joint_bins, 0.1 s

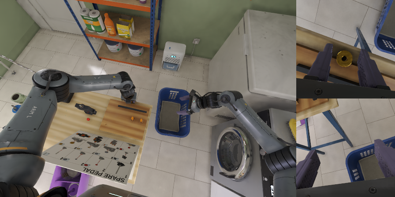R joints 50 40 -72 75 -57 12 -149, 498 -136 94, -3 65 -76, 99 -8 -11, 94. L joints 70 29 -110 79 -58 -18 -30, 482 208 22, 7 8 -99, 17 -98 -7, 44. Torso joints 538. Base. Camera 214 13 845, 35 8 -93, 23 -97 0

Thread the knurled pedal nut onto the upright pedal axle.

128 128 128 128 128 128 128 255 128 128 128 128 128 128 128 47 128 128 128 128
